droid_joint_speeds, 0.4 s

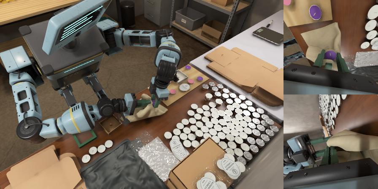R joints 116 16 -84 95 -120 20 -70, 569 174 107, 29 92 -25, -8 -24 -97, 3. L joints 137 41 -88 87 108 -93 117, 581 208 98, -7 -20 -98, 94 -35 1, 36. Torso joints 222. Base. Camera 988 -159 789, -53 38 -76, 60 80 -2

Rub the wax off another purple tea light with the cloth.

[-0.01, 0.00, -0.01, -0.01, 0.00, -0.01, -0.01, 0.96, -0.04, 0.02, 0.03, 0.04, -0.03, 0.00, -0.48, 0.71, 0.004, 0.000, 0.000, 0.000]
